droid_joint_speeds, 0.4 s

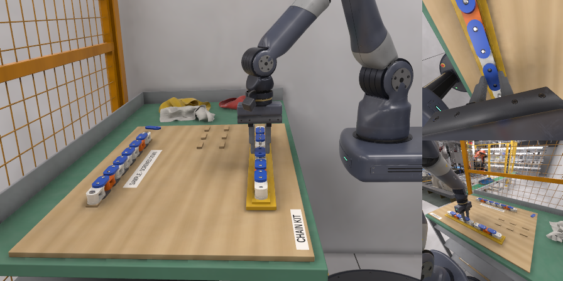R joints -28 32 100 0 48 -62, 413 186 74, 0 0 -100, 100 0 0, 27. Torso joints 505. Base. Camera 398 1256 422, 13 -95 -29, -99 -12 -5

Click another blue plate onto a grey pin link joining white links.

[0.00, 0.05, 0.02, 0.00, -0.07, 0.00, 1.00, -0.001, 0.000, 0.000, 0.000]
